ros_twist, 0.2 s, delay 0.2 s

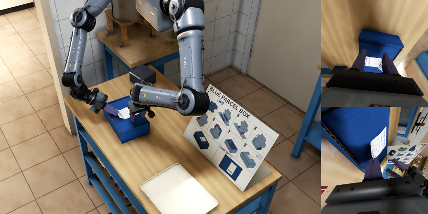R 272 -7 105, -68 48 -56, -65 -3 76, 0. L 197 98 134, 1 -31 -95, 100 4 -1, 47. Base. Camera 659 1280 1282, -34 -68 -65, -89 45 0

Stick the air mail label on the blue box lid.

right_twist: {linear: {x: 0.000, y: 0.000, z: 0.000}, angular: {x: 0.00, y: 0.00, z: 0.00}}
right_gripper: {position: 0.014}
left_twist: {linear: {x: 0.000, y: 0.000, z: 0.000}, angular: {x: 0.00, y: 0.00, z: 0.00}}
left_gripper: {position: 0.047}
cmd_vel: {linear: {x: 0.000, y: 0.000}, angular: {z: 0.00}}
